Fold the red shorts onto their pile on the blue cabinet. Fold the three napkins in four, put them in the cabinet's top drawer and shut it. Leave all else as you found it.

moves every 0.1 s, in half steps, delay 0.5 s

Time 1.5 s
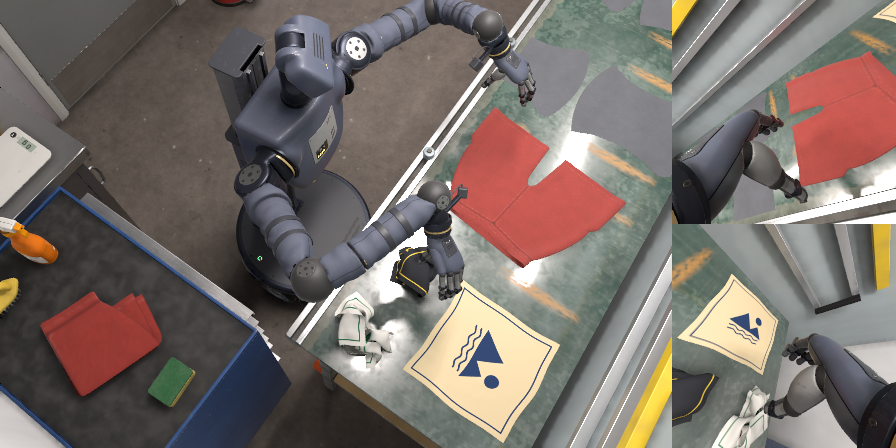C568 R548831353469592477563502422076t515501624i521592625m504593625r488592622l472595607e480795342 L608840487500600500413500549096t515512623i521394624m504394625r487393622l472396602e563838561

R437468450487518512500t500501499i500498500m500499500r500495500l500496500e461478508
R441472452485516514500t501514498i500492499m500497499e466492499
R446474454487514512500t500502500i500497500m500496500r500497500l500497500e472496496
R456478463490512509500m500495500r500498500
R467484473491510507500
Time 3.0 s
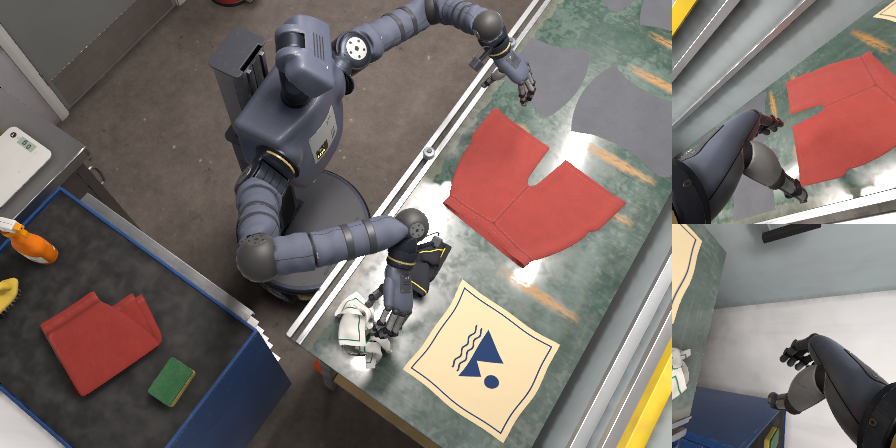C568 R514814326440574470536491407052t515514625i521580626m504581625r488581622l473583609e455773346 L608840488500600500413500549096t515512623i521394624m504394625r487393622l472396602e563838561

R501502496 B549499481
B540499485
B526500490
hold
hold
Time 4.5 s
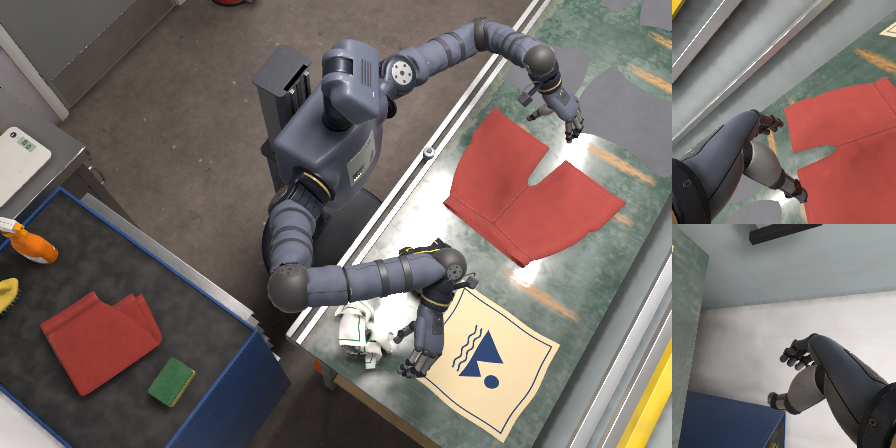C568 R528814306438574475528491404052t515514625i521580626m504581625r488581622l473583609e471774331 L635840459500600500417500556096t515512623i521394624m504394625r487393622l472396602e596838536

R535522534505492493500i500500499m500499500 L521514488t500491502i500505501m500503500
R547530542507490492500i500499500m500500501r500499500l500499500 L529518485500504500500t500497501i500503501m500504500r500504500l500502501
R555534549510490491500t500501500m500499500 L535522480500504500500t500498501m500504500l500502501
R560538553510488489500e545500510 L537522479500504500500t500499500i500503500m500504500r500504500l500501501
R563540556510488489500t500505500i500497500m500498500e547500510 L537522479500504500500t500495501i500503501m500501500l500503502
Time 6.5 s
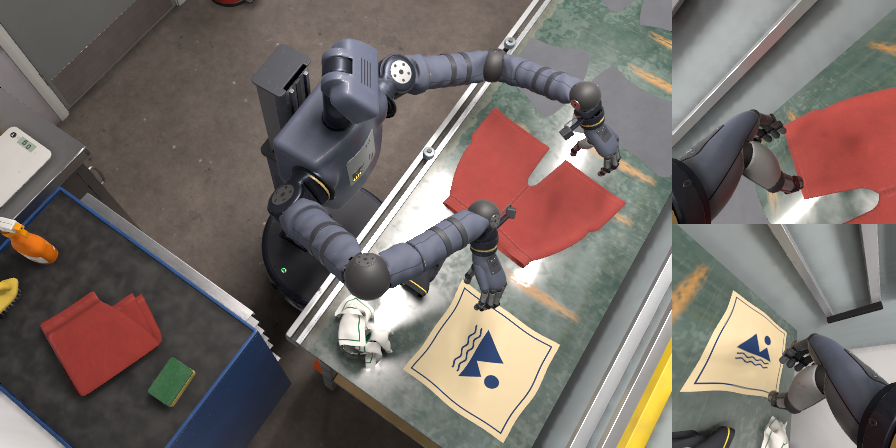C568 R578847351472594482558502419047t515516625i521577626m504578625r488578622l473580609e508781339 L665859442500600500424500565072t515497625i521410625m504411626r488411621l473410609e605847516

R562540554509486486500e541534523 L538524477499504497500t500501500m500503500l499496499
R561540555510486489500t500501500r500499500e540534525 L537522479500506500500t500492499i500504499r500505500l499503498
R561540555510488489500m500499500e537536526 L537522479t500500499i500503500m500503500r500503500l499499499
R560540553511488487500t500502500i500499500l500499500e537538528 L538522477501504498500t500491499i500504500r500504500l500506499
R555538549508488488500t500501500e531536526 L535522478501504498500t501480496i500511499m500506499
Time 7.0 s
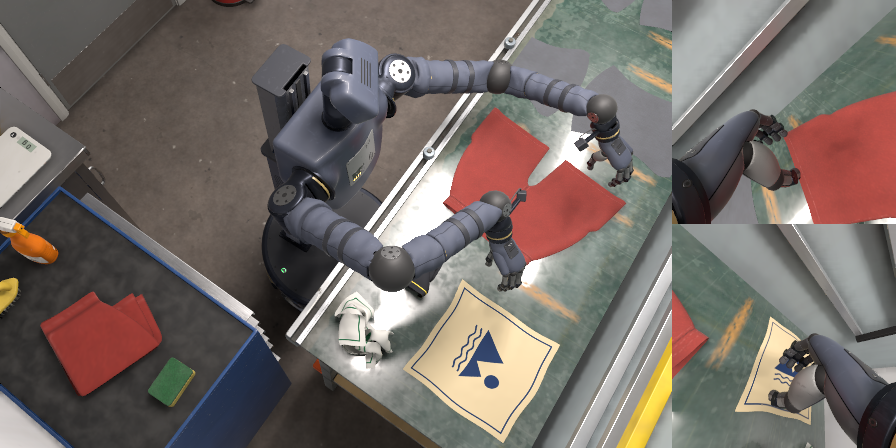C568 R596858366483598488568503427045t515517625i521576626m504577625r488577622l473579609e521788345 L676865436499600500427499569055t515487625i521417626m504417625r488416621l474417611e607847506

R549532543508490490500e529532527 L530516481498504499500t500500501i500501500m500501500r500503500l500505500
R539524535507492492500 L522512486t500495499i500505499m500504499
R527518525505494493500i500501500 L516508491501502498500t499511502i500497501m500501501
R514508514 L508504494
R503502503 Lt500507501
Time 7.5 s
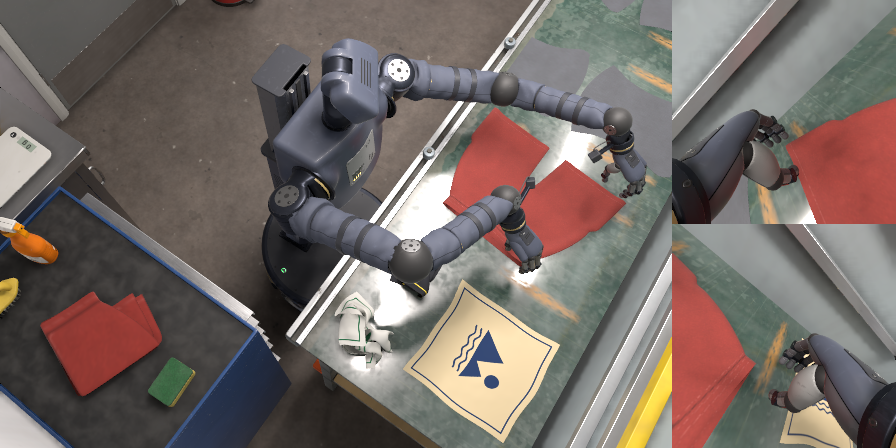C568 R613869381495600496576502435042t515518625i521575626m504576625r488576622l473578609e532798352 L686871430500600501430499572043t515480624i521423625m504421625r488422622l473419609e609845494

Li500499500
hold
R500500500
R500506500 L500506500
R498514499e502518494 L499514502
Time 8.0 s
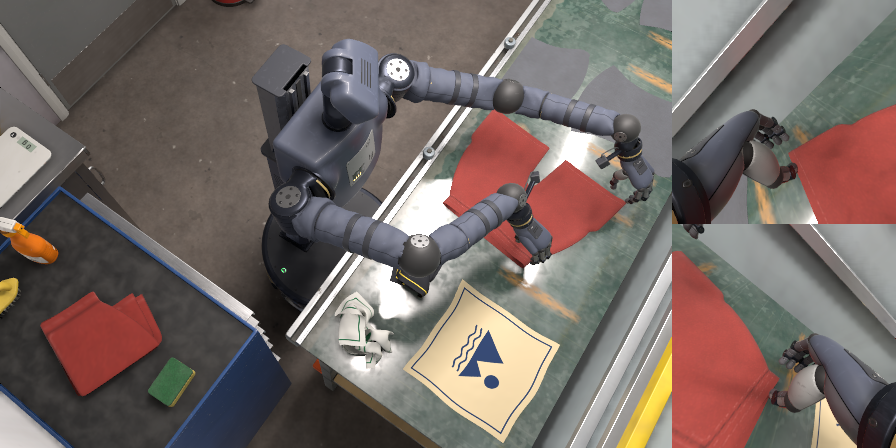C568 R621874389500600500580500440042t515519625i521575626m504576625r488576622l472578609e537805358 L691874427500600500432500573040t515479624i521426626m504425626r488424622l472422609e610842486

R497522501e503530491 L499522502
R497528501e503528492 L499526502
R497532501 L497532501
R497536501 L497536501
R497534501 L497534501
R497530501 L497530501
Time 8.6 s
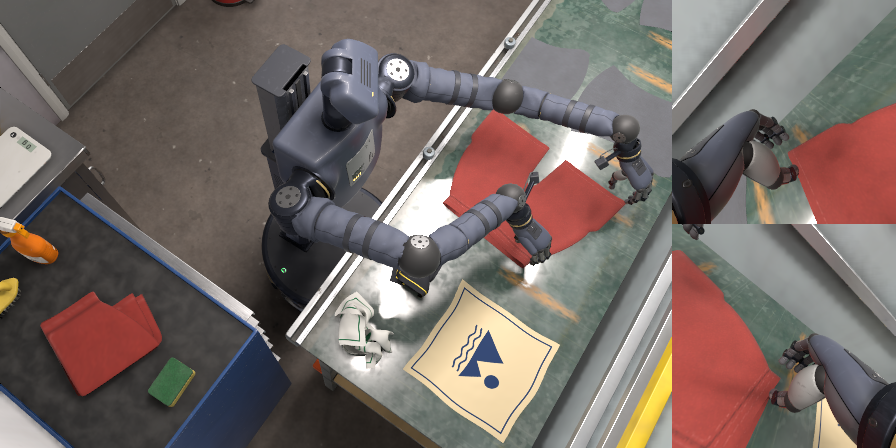C568 R621875389500600500580500440042t515519625i521576626m504576625r488576622l472578609e537806357 L691875428500600500432500573042t515481624i521425626m504425626r488424622l472422609e610843487

R499524502 L497524501
R499518502e503522499 L499516502
hold
L500502500
hold
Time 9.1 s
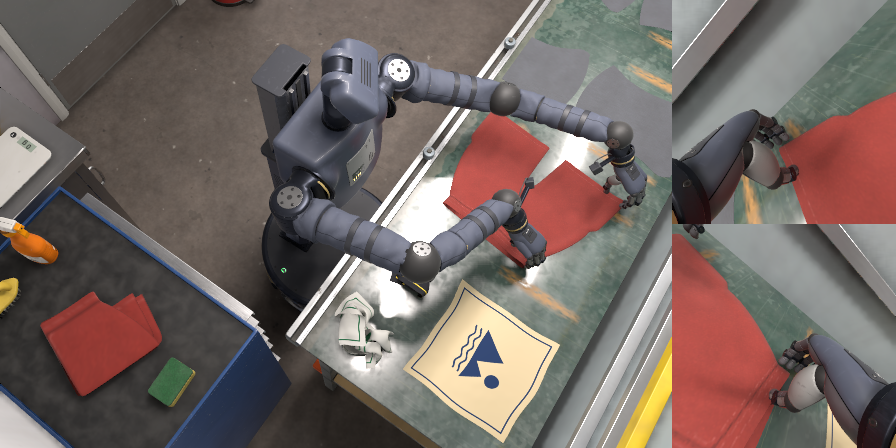C568 R621883389500600500580500440042t515519625i521576626m504576625r488576622l472578609e539813356 L691883428500600500432500573042t515481624i521425626m504425626r488424622l472423609e609848487

hold
hold
R500504500 L498502499
L498504499
R498504499 L500506500
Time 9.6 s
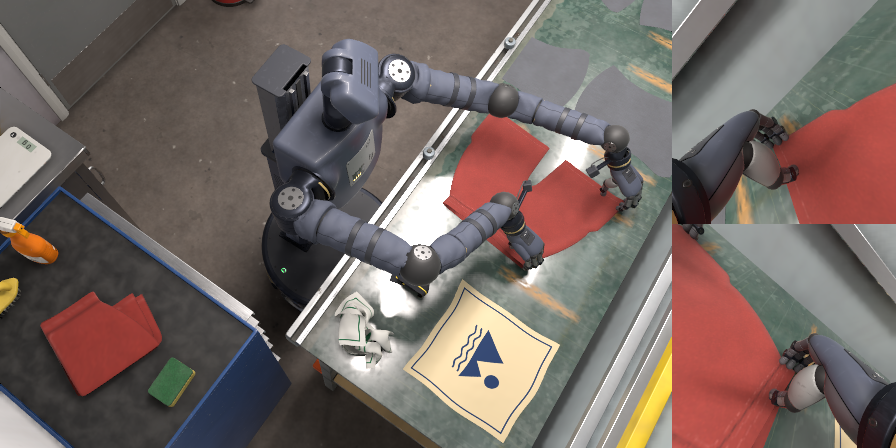C568 R620888389500600500580500440042t515519625i521576626m504576625r488576622l472578609e539816356 L690888428500600500432500573042t515481624i521425626m504425626r488424622l472423609e608850488

R500504500 L500506500
R500504500
R500502500 L500502500
R500502500 L500502500
L500504500
R500502500
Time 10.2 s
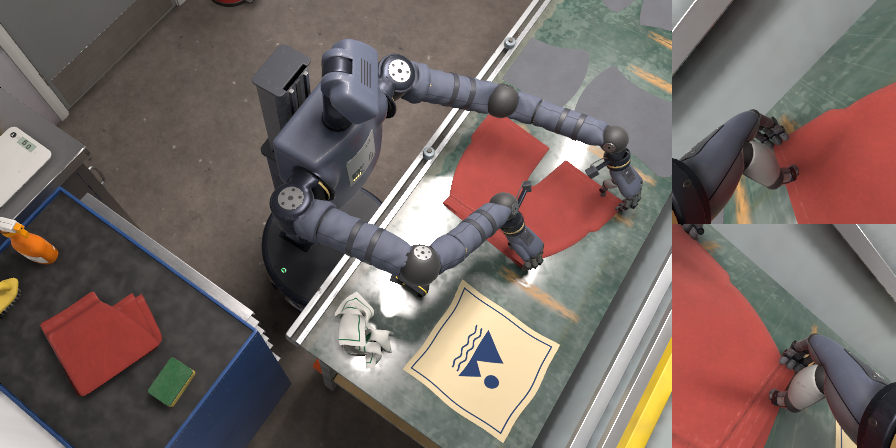C568 R620889389500600500580500440042t515519625i521576626m504576625r488576622l472578609e539817356 L690889428500600500432500573042t515481624i521425626m504425626r488424622l472423609e608850488

R500504500 L500502500
L498502499
L498504499
R500502500 L500504500
hold
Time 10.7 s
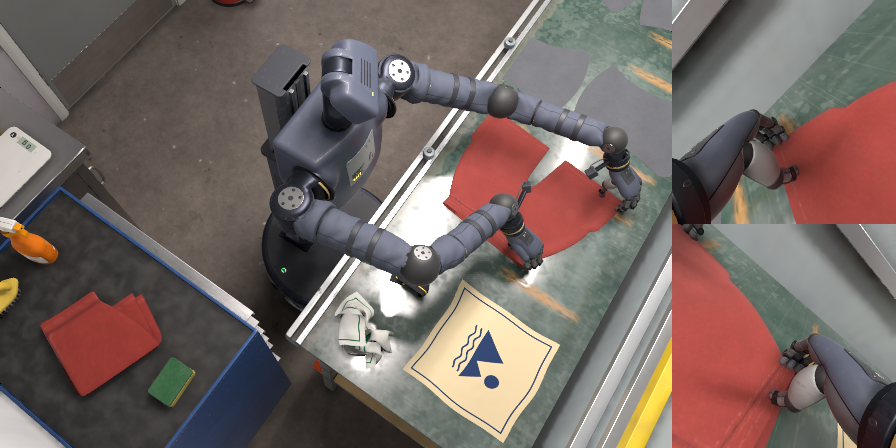C568 R620889389500600500580500440042t515519625i521576626m504576625r488576622l472578609e539817356 L690890428500600500432500573042t515481624i521425626m504425626r488424622l472423609e608850488

R500502500 L500504500
R500502500 Lm499500500
hold
hold
R500502500
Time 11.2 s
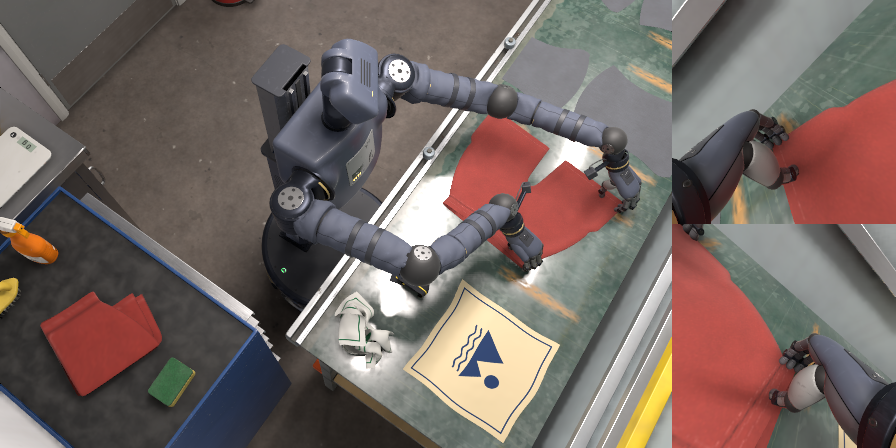C568 R620890389500600500580500440042t515519625i521576626m504576625r488576622l472578609e539818356 L690890428500600500432500573042t515481624i521425625m504425626r488424622l472423609e608851488

R500504500t499499499 L500506500
hold
R500504500m499500500 Li501499500
L500508500
R500504500
R500506500i500499500
Rt500499501 Lm501500500
Rt500505500i500496499m501499500r500494500l500494500 L500510500t500495500i500503500m500501500r500506500l500506500
Rt501520497i500489498m501495499 Lt501484497i499509499m500504499
Rt503532491i500483496m501491498r500494500 Lt502473493i499514497m500507498
Rt503530490i500484496m500491498r500496500l500497500 Lt502474493i499514497m500508498r500504500l500503500
Rt502518493i500488497m500491498r500494500l500495500 Lt502482494i500511497m500508499r500504500l500504500
R500504500t500502500i500495499m500495500r500494500l500494500 Lt500497500i500504500m500504501r500505500l500505500
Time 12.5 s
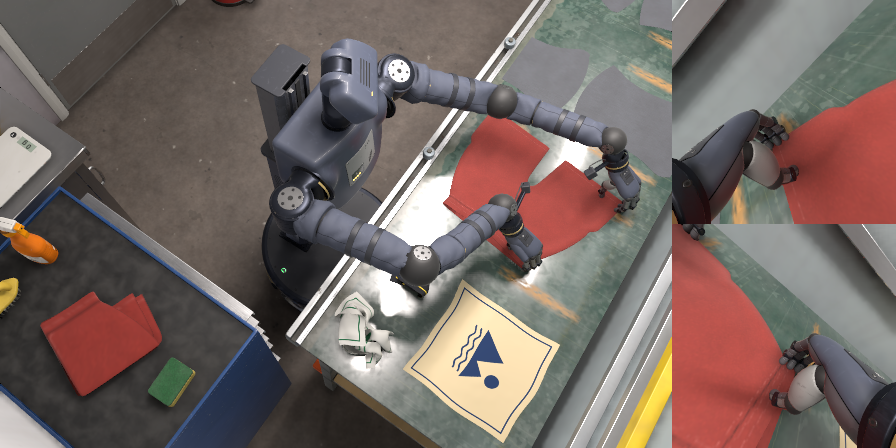C568 R620890389501600500580499440042t515518624i521575626m503575625r488576622l472578609e539818356 L690891428501600500432500573042t515481624i521425625m504425625r488424622l472423609e608851488

Rt499495503i500497500m500498501r500494500l500494500 L499506502t499504503i500502501r500505500l500506500
R500504500t498493504i500498501r500496500l500495500 Lt499508504i500500501r500505500l500505500
Rt498492503i500499501m500500501r500496500l500496500 L501508503t499507503m500501501r500505500l500505500
R500506500t499493502i500500501m500500501 L501510503t499506502i500499501
Rt499495502i500501501r500499500 Lt499505502i500498501m500500501
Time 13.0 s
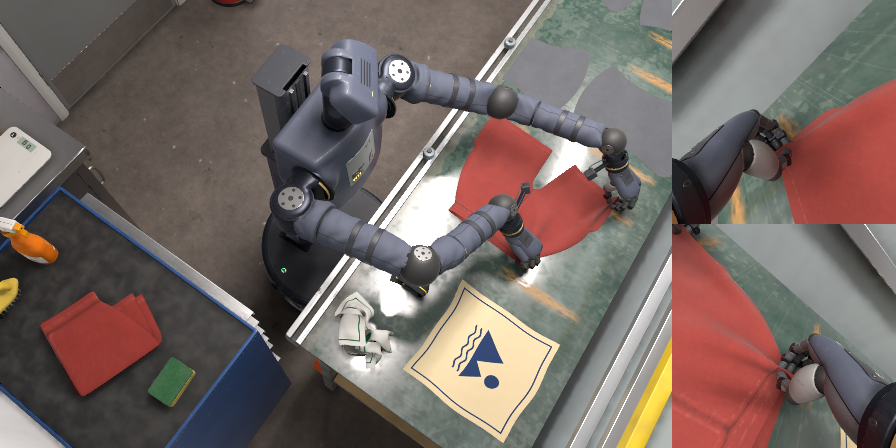C568 R620891389500600500580500440003t518545618i521562623m504564623r488567622l472569609e539818356 L690891428500600500432500573004t517455618i521439623m504435623r488433621l472431609e608851487

Rt499493502i500504501m500503501r500503500l500503500 Lt499507502i500496501m500497501r500497500l500497500
Rt499491502i500506501m500505501r500507500l500507500 Lt499510502i500493501m500495501r500493500l500493500
Rt499491502i500507501r500508500l500508500 Lt499511502m500495501r500492500l500492500
Rt500491501i500506501m500504501 Lt500511502i500494501m500495501
Rt500493501i500505501m499503501 Lt500510502i500495501
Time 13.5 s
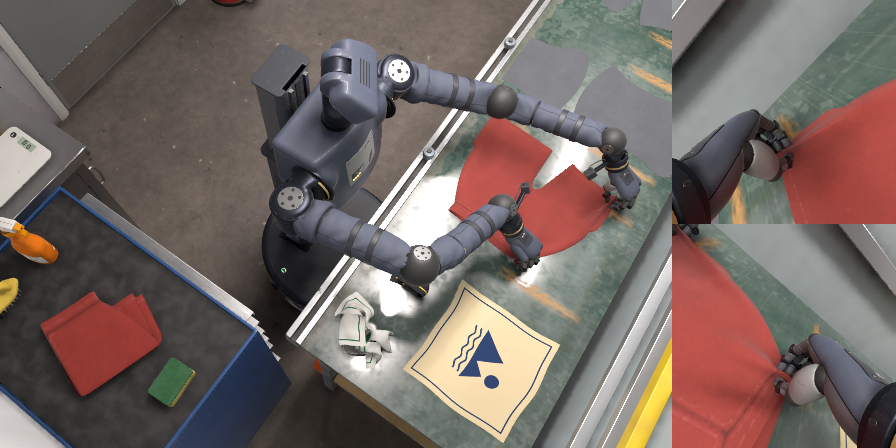C568 R620891389501600500580499440010t516537622i521561624m504563624r488561622l472563609e539818356 L690891428501600500432501573009t516462622i521439624m504437624r488439622l472438609e608851487

Rt500493501i500504501 Lt500509501m500497501
R502506501i500504500
Rt500503500i500499500m500500501r500494500l500494500 Lt500497500i500501500m500501500r500505500l500505500
Rt501516496i500492498m500496499 Lt501486497i500507498m500503499
Rt503528491i500485496m501493498 Lt503474493i500513497m500506498
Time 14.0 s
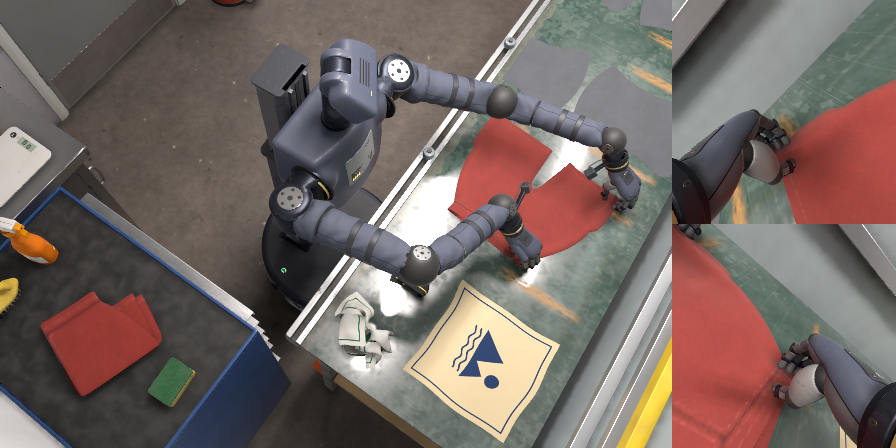C568 R620890389501600500580499440024t515528624i521567625m504568625r488568622l472570609e539818356 L690891428501600500432501573024t515471624i521433625m504432625r488432622l472430609e608851487

Rt503531488i500483495m501492497 L500512500t504468487i500517495m500508497
Rt503526487i499484494m501492497r500498500l500498500 Lt504469484i500517494m500509497
R500504500t502519491i499486495r500497500l500497500 Lt502480489i499513495r500502500l500502500
Rt503523487i499482493m500492498 Lt503478487i499516494m500507498r500503500l500503500
Rr500497500l501498500 Lt503479489
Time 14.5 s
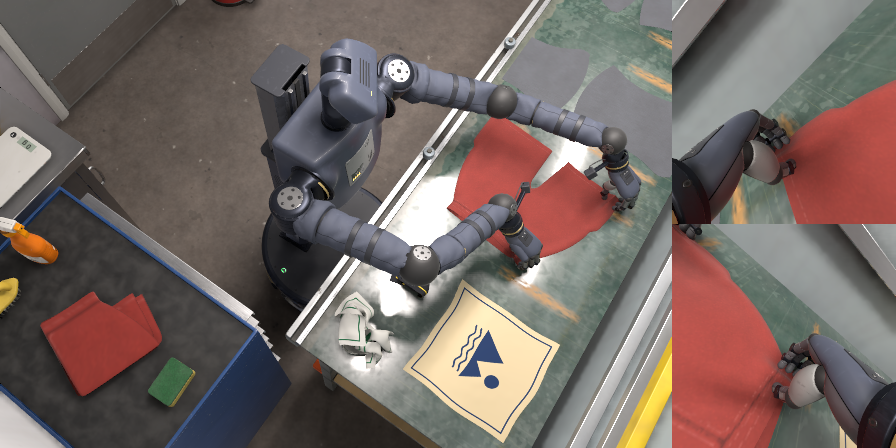C568 R620891389500600500580500440017t515533623i521564625m504566625r488564622l472565609e539818357 L690891428501600500432500573020t515468623i521434625m504433625r488436622l472434609e608851487

R501506498t503521489i499482494r500497500l501498500 Lt503482491i499515495m501505499r500503500l501503500
Rt502517492i499485495m500494498l500497500 L501510503t502486494i499513496
Rt503523488i499481493m500492498r500498500 Lt503482491i499516495m501506499r500503500l500503500
Rt503522488r500498500l500498500 Lt503483491
Rt504527484i500478491m500491496l500498500 L502512501t504476486i499520492m500508497l500502500
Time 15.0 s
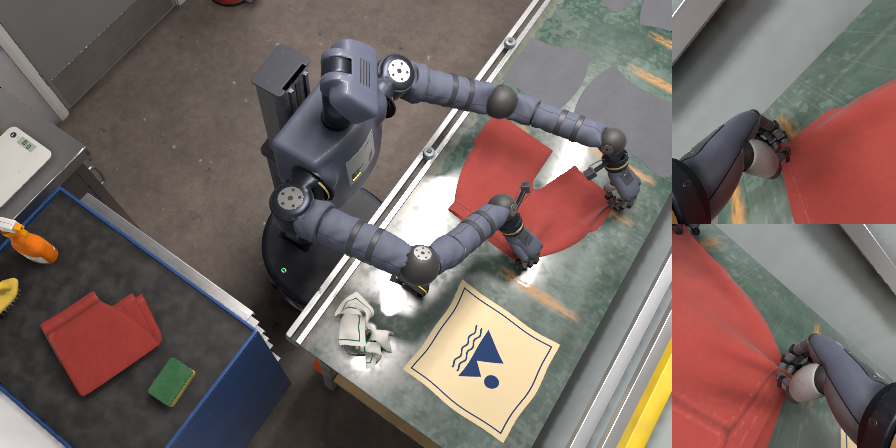C568 R620891389500600500580499440000t517545619i521561624m505561623r488560622l472562609e539818357 L690891428501600500432501573000t516452618i521440624m504441622r488439622l472437609e608851488

Rt504528483i500477491m501490496r500498500 Lt504474484i499522491m500509496r500502500l500502500
Lt504473484
Rt503529483i498477490l500499500
Rt503530482i496477490m500490496r500498500l500499500 Lt503473484m501509497r500502500l500502500
R500506500i495477490l500498500 Lt502473483i490518492
Rm500489496
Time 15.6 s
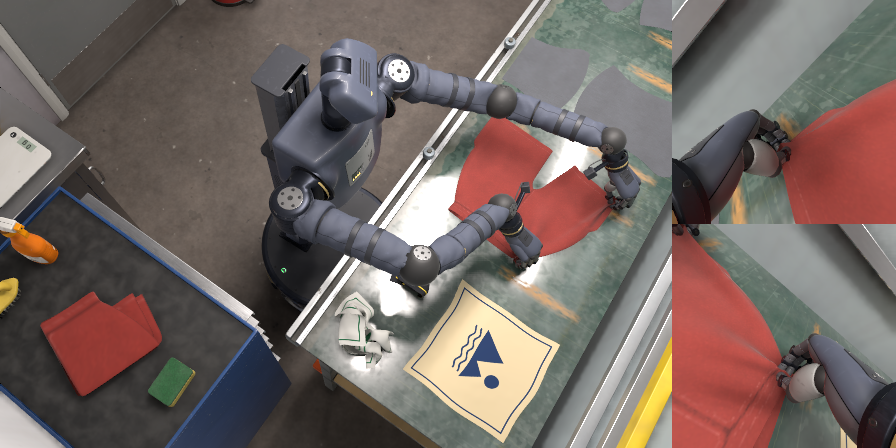C568 R620891389501600500580499440000t516545620i520560625m504559624r488557622l472558609e539818357 L690891428501600500432501573000t517452619i521440625m504442624r488442622l472441609e608851488

Rt502530482i492477490r500499500 Li491521491m500510495r500502500l500501500
Rm500489495r500499500l500499500 Lt505474483i496524490m500510495l500501500
Rt502531481i492476489l500499500
R502508501r500499500 Lm501511495
Rm501489495 Lt507473483l500501500
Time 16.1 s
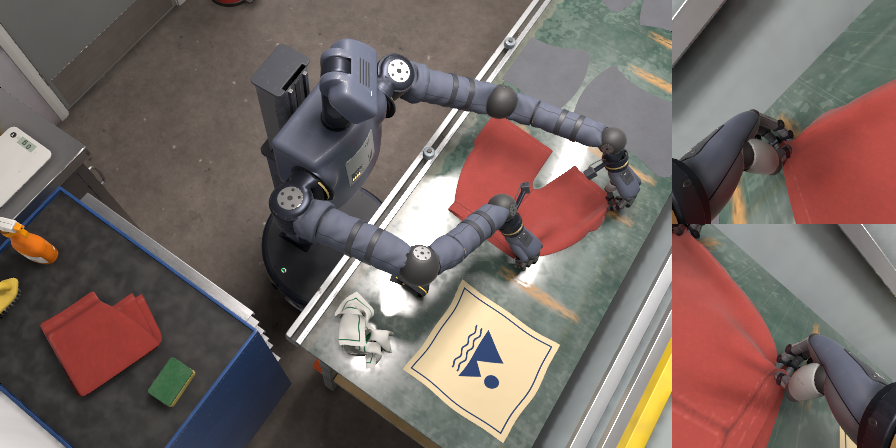C568 R620890389501600500580499440000t520546620i527559625m504558624r488554622l472556609e539818356 L690891428501600500432501573000t518449619i529442624m505443624r488445622l472443609e608851487

Ri495474489l500499500 Li499525489
Rr500499500 Lt507473482
Ri496473488 Lr500501500
Rt504531481m501489495 Lm501512494
hold
